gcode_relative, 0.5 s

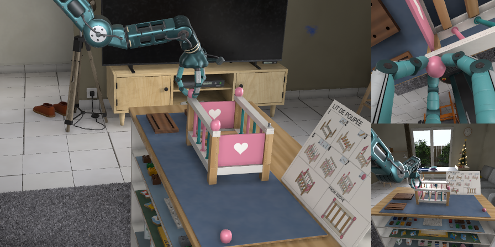R 615 -17 204, 0 0 -100, -85 -53 0, 23, tips 0 -17 150, 20 12 152, -17 10 151. Base. Camera 62 -1745 795, 28 89 -36, 96 -28 4

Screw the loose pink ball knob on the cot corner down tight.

G91 G1 X0.6 Y0.6 Z0.0 A0.2 B-0.2 C-23.5 S7.7
M100 (thumb) 0.0 -2.1 1.2
M100 (index) 0.6 1.1 0.6
M100 (middle) -1.0 1.0 1.0
